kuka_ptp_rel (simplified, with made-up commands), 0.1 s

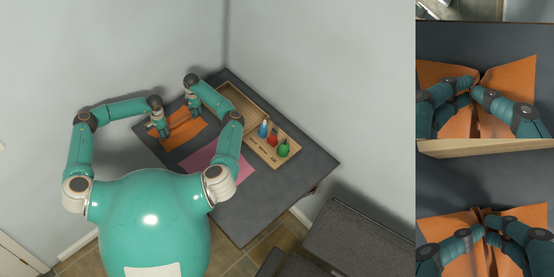R joints 87 39 -61 59 -105 87 4, 622 -173 24, 0 0 -100, -84 -54 0, 0, tips 0 -9 142, 12 8 144, -12 7 145. L joints 100 29 -82 77 -94 79 104, 515 -11 28, 0 0 -100, 83 55 0, 0, tips 0 -7 141, 12 -21 145, -12 -21 146. Torso joints 434. Base. Camera -540 -170 1550, 55 -3 -83, -8 -100 -2

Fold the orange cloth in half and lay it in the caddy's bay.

R: PTP_REL {A1 0.04, A2 0.08, A3 0.02, A4 0.27, A5 0.04, A6 0.13, A7 0.19}
R: GRIP(43.0)
R: SET_thumb({thumb_x 0.0, thumb_y -1.5, thumb_z 0.5})
R: SET_index({index_x 0.0, index_y 1.7, index_z 0.4})
R: SET_middle({middle_x 0.0, middle_y 1.9, middle_z 0.0})
L: PTP_REL {A1 0.70, A2 0.02, A3 0.40, A4 -0.12, A5 0.56, A6 0.69, A7 -0.06}
L: GRIP(0.4)
